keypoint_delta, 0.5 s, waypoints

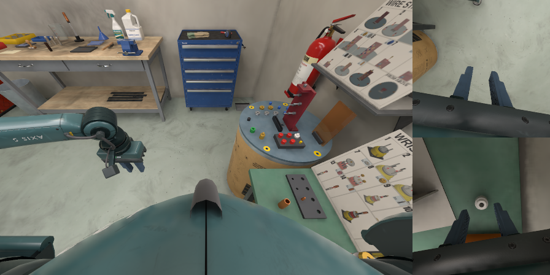R 756 546 -56, 2 100 1, 100 -2 1, 44. L -243 426 233, 0 100 0, -100 0 -2, 30. Base. Head 0 49. Camera 594, 0 75 66, 100 0 0

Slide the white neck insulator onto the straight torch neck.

R502532502 L500500500 B500500500 E500500
